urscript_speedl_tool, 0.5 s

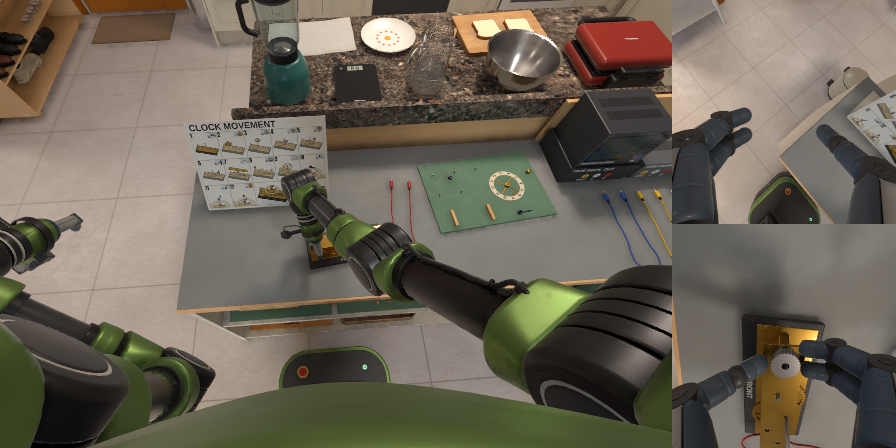R -68 915 387, -1 100 1, -38 -1 92, 28, tips 0 -23 130, 12 22 131, -12 22 131. L -558 588 252, -41 84 36, 66 0 75, 67, tips 0 43 145, 12 -41 147, -12 -41 147. Base. Camera 983, 0 90 44, 100 0 0

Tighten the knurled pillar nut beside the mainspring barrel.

speedl(in_tool([-0.003, 0.000, -0.001, 0.00, 0.00, -1.95]), a=5) # right
rq_move(216) # right
set_thumb([0.000, 0.000, 0.000]) # right
set_index([0.000, 0.000, 0.000]) # right
set_middle([0.000, 0.000, 0.000]) # right
speedl(in_tool([-0.001, -0.002, -0.001, 0.00, 0.00, 0.00]), a=5) # left
rq_move(121) # left
set_thumb([0.000, 0.000, 0.000]) # left
set_index([0.000, 0.000, 0.000]) # left
set_middle([0.000, 0.000, 0.000]) # left
set_base([-0.001, 0.000, 0.000])
